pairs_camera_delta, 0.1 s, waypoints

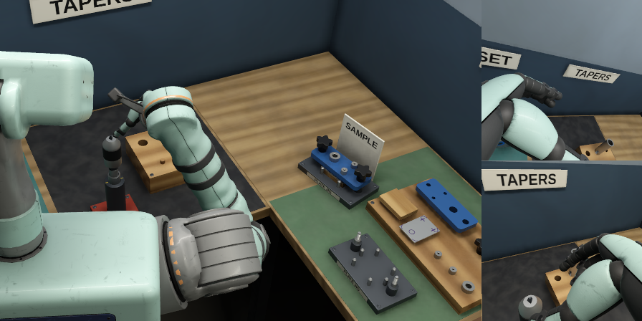R -207 -73 1179, -67 40 63, 30 -64 71, 39, tips 13 4 105, 13 74 106, 5 37 63. L -461 -197 1031, 82 11 56, 46 44 -77, 81, tips 13 10 103, 18 -89 104, 3 -89 105. Camera 1900, 8 -73 -68

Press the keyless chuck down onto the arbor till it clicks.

R: position x=+51 y=-13 z=-21 rotation rx=-0.5 ry=-0.6 rz=-0.4 grip=-1 thumb thumb_x=+0 thumb_y=+0 thumb_z=+0 index index_x=+0 index_y=+0 index_z=+0 middle middle_x=+0 middle_y=+0 middle_z=+0 | L: position x=+2 y=+0 z=+1 rotation rx=+0.1 ry=-0.1 rz=+0.0
